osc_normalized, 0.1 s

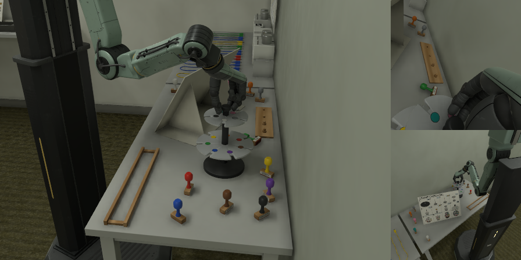R 522 99 226, 0 0 -100, 35 94 0, 34, tips 19 30 148, 30 83 150, 9 83 150, -13 48 80. Base. Camera 1007 -879 728, -46 75 -47, 86 52 0

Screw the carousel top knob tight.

[0.001, 0.003, -0.002, -0.002, 0.004, 0.207, 0.40, 0.000, 0.000, 0.000, 0.000, 0.000, 0.000, 0.000, 0.000, 0.000, 0.000, 0.000, 0.000, 0.000, 0.000, 0.000]
